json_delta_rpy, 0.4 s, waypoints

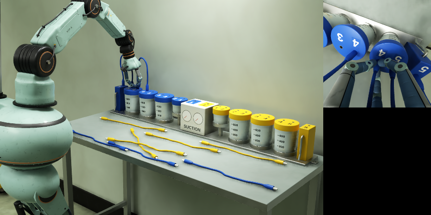R 648 107 160, 20 -16 -97, 22 97 -11, 7, tips 0 -10 144, 9 6 145, -13 7 145. Base. Camera -973 -1488 676, 72 64 -27, 66 -75 0

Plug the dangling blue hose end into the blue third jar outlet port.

{"arm": {"position": {"x": 0.7, "y": -1.4, "z": -17.7}, "rotation": {"roll": -0.1, "pitch": 0.4, "yaw": 0.0}, "grip": 0.32, "thumb": {"thumb_x": 0.0, "thumb_y": 33.9, "thumb_z": -26.9}, "index": {"index_x": -39.1, "index_y": -23.6, "index_z": -44.7}, "middle": {"middle_x": 41.9, "middle_y": -24.1, "middle_z": -43.9}}, "base": {"forward": -0.4, "left": -0.2, "turn_left": 0.0}}
